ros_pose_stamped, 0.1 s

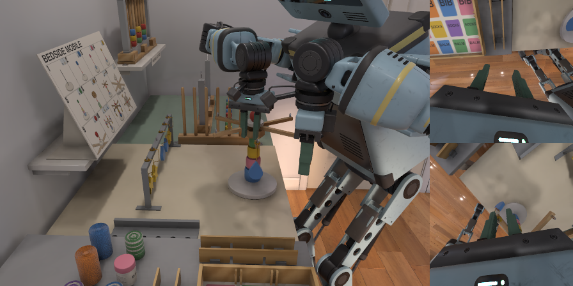R 410 45 274, 1 1 -100, 71 -71 0, 22. L 414 300 316, 0 0 -100, -65 -76 1, 50. Base. Camera 806 801 653, -33 -84 -43, -93 36 -1
right_pose: {position: {x: 0.4102, y: 0.0446, z: 0.2736}, orientation: {x: -0.924, y: -0.382, z: -0.005, w: 0.001}}
right_gripper: {position: 0.0215}
left_pose: {position: {x: 0.4136, y: 0.3005, z: 0.3161}, orientation: {x: 0.937, y: -0.349, z: -0.001, w: 0.003}}
left_gripper: {position: 0.0501}
base: {forward: 0.0000, left: 0.0000, turn_left: 0.000}

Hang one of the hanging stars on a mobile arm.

right_pose: {position: {x: 0.4256, y: 0.0342, z: 0.2716}, orientation: {x: -0.970, y: -0.241, z: -0.005, w: 0.001}}
right_gripper: {position: 0.0230}
left_pose: {position: {x: 0.4135, y: 0.3006, z: 0.3158}, orientation: {x: 0.937, y: -0.349, z: -0.002, w: 0.003}}
base: {forward: 0.0000, left: 0.0001, turn_left: 0.000}
